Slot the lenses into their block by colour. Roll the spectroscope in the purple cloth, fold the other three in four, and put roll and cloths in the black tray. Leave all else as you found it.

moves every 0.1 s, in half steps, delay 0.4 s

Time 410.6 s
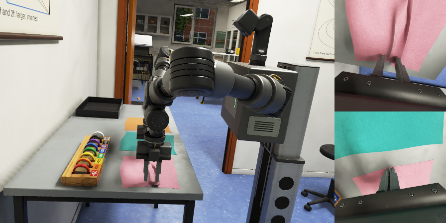C515 R491615507500600500600500509002e500518561 L496612454500600500600500509027e515515403

L502500501
hold
hold
L498500499
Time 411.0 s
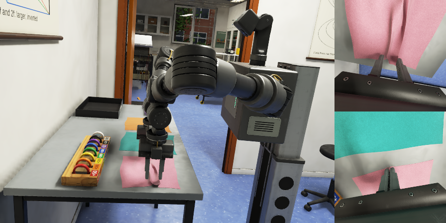C515 R491615507500600500600500509002e500518561 L498610454500600500600500509033e516514402

hold
L496502498500500500519
L495506496
L496508494498500499525
L495510496
L494510498
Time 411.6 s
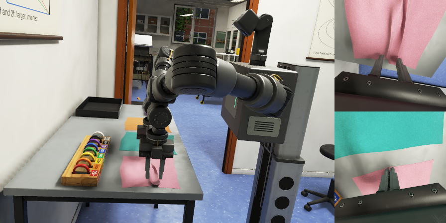C515 R491615507500600500600500509002e500518561 L498610454500600500600500509033e516513402

L496512498
L498512499
L500512500
L500508500
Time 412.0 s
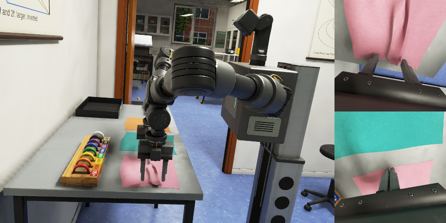C515 R491615507500600500600500509002e500518561 L497611453500600500600500509058e515514402

hold
L498502499
hold
hold
